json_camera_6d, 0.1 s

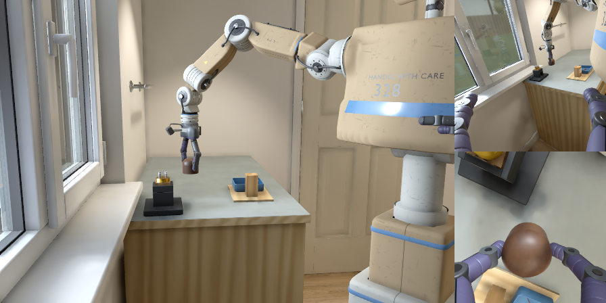R -128 47 1352, -1 99 16, -52 -14 84, 49, tips 0 -37 146, 0 29 146. L 381 -47 710, -77 -3 64, 63 6 77, 126, tips 0 75 146, 0 -74 147. Base. Camera 389, 0 -99 -16
{"right": {"position": [-0.128, 0.047, 1.352], "rotation": [-0.855, 0.076, -0.514, -0.519, -0.139, 0.843], "gripper": 0.049, "thumb": [0.000, -0.037, 0.146], "index": [0.000, 0.029, 0.146]}, "left": {"position": [0.381, -0.047, 0.710], "rotation": [0.064, -0.998, 0.027, 0.633, 0.061, 0.772], "gripper": 0.126, "thumb": [0.000, 0.075, 0.146], "index": [0.000, -0.074, 0.147]}, "base": [0.000, 0.000, 0.000]}

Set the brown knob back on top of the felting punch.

{"right": {"position": [-0.151, 0.016, 1.316], "rotation": [-0.716, 0.105, -0.690, -0.698, -0.116, 0.707], "gripper": 0.034, "thumb": [0.000, -0.013, 0.139], "index": [0.000, -0.006, 0.133]}, "left": {"position": [0.381, -0.047, 0.710], "rotation": [0.065, -0.998, 0.027, 0.633, 0.062, 0.772], "gripper": 0.126, "thumb": [0.000, 0.075, 0.146], "index": [0.000, -0.074, 0.147]}, "base": [0.000, 0.000, 0.000]}
